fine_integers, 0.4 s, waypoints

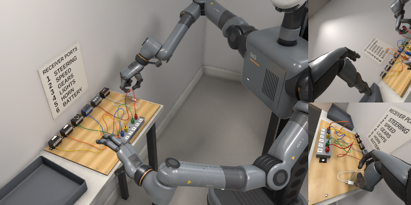R 547 -353 72, 9 2 -100, 99 6 9, 4, tips 17 32 107, 25 61 109, 6 44 75, -13 40 66. L 741 67 151, 54 -68 -50, -3 58 -82, 96, tips 17 13 122, 29 -106 123, 6 -107 125, -18 -107 121. Camera 842 789 929, -26 -74 -62, -93 37 -5
54653,-35313,7210,21219,22453,1240,422,1702,3173,10724,2524,6115,10893,560,4374,7511,-1313,4044,6636,74086,6706,15106,-3883,23366,-11988,9600,1693,1270,12194,2906,-10601,12348,560,-10693,12458,-1799,-10701,12100

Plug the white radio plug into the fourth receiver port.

54329,-38171,1792,25140,23223,2010,418,1705,3179,10724,2547,6186,10830,560,4375,7522,-1350,4040,6647,74088,6696,15079,-3883,23370,-11986,9600,1693,1270,12194,2906,-10601,12348,560,-10692,12459,-1799,-10701,12100
